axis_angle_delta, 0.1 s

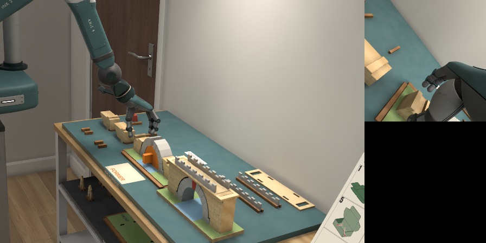R 157 533 95, 15 0 -99, 0 100 0, 60, tips 15 9 124, 21 84 125, 4 84 125. Base. Camera 1578 -203 732, -79 50 -35, 51 86 7

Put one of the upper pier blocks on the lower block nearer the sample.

position: -4.3 0.1 1.3; rotation: 0.03 0.99 -0.15 3.2; gripper: 6.1; thumb: 0.0 0.0 0.0; index: 0.0 0.0 0.0; middle: 0.0 0.0 0.0
base: 0.0 0.0 0.0
